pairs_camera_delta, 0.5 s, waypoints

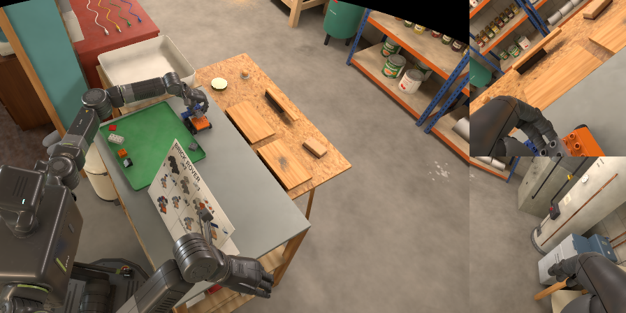R 16 293 842, -6 58 81, 100 1 7, 96, tips 15 -12 123, 21 106 124, 4 106 125, -13 107 122, -28 104 102. L -165 -205 1615, -6 61 79, -88 35 -33, 25, tips 19 -26 124, 23 -67 125, 4 -64 124, -10 -43 56, -22 -41 51. Base. Camera 1298, 6 -58 -81

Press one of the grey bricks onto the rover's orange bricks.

R: position x=+0 y=+0 z=+0 | L: position x=-1 y=+7 z=+13 rotation rx=+0.1 ry=+4.8 rz=+3.4 grip=-15 thumb thumb_x=+1 thumb_y=-42 thumb_z=-20 index index_x=-3 index_y=+24 index_z=-9 middle middle_x=+1 middle_y=+18 middle_z=-8 ring ring_x=+0 ring_y=+0 ring_z=+0 little little_x=+0 little_y=+0 little_z=+0 | base forward=+0 left=+0 turn_left=+0.0
